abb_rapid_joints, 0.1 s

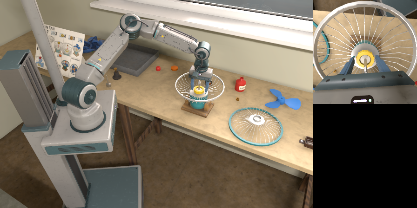R joints -56 64 -64 85 60 69 96, 611 200 905, 0 0 -100, -92 40 0, 64. Torso joints 536. Base. Camera 369 -856 1753, 1 75 -66, 100 -5 -5
MoveAbsJ [-55.8,64.0,-63.6,85.4,59.7,68.9,96.2], vmax, fine, tool0;
g_MoveTo 63.5;
Set_torso [535.9];
Set_base [0.0,0.0,0.0];

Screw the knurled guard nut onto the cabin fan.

MoveAbsJ [-54.6,62.3,-60.9,85.3,57.2,67.2,82.3], vmax, fine, tool0;
